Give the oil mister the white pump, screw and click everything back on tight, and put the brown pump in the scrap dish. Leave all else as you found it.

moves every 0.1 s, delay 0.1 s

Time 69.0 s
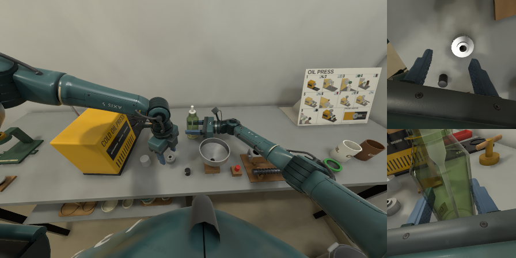C543 R491606370403516517517500598057e575581293 L474606329500600500545500589059e410521306 E503543

L501501511
hold
hold
hold
L499510501
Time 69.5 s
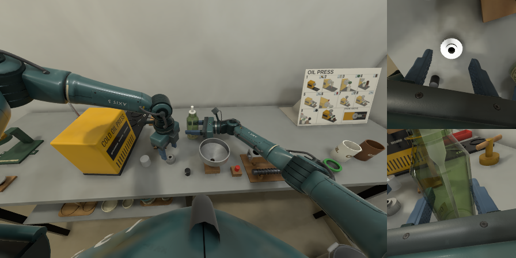C543 R491606370403516517517500598057e575581293 L475606331500600500545500589059e411521307 E503543

L499519501
L499524501
L500523501
L500521501
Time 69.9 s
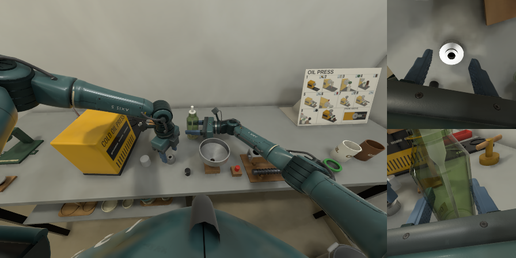C543 R491606370403516517517500598057e575581293 L474614331500600500545500589059e413526308 E503543

L500518501
L500511501
hold
hold
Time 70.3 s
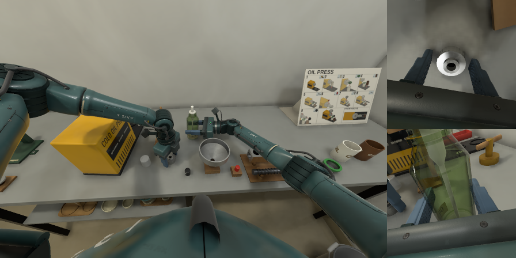C543 R491606370403516517517500598057e575581293 L474620331500600500545500589059e413529309 E503543

hold
L500500501500500500460
L500500501500500500460
L500500501500500500460
L500501501500500500460
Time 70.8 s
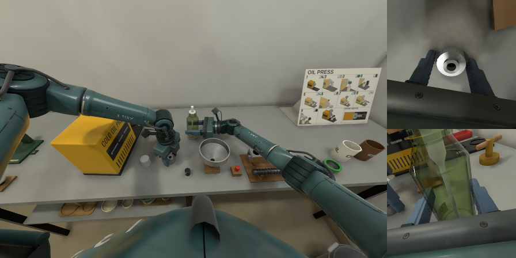C543 R491606370403516517517500598057e575581293 L474620332500600500545500589042e413528309 E503543

L500501500500500500460
L500501500500500500490
L500494501500500500490
L500481502499500500490
